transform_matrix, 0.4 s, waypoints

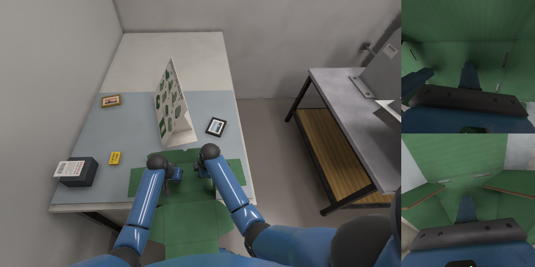R 477 -58 37, 9 14 -99, -100 2 -9, 0. L 464 50 26, 8 -26 -96, 27 93 -23, 0. Base. Camera 97 -9 870, 59 -7 -80, -12 -99 0
right matrix: -0.008 -0.996 0.092 0.477 -0.991 0.021 0.135 -0.058 -0.137 -0.090 -0.987 0.037; gripper: 0.000
left matrix: -0.958 0.274 0.084 0.464 0.245 0.935 -0.258 0.050 -0.149 -0.227 -0.962 0.026; gripper: 0.000
base: 0.000 0.000 0.000

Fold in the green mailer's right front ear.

right matrix: -0.009 -0.996 0.093 0.480 -0.990 0.022 0.137 -0.058 -0.139 -0.090 -0.986 0.014
left matrix: -0.958 0.274 0.087 0.465 0.244 0.935 -0.257 0.049 -0.152 -0.225 -0.963 0.010
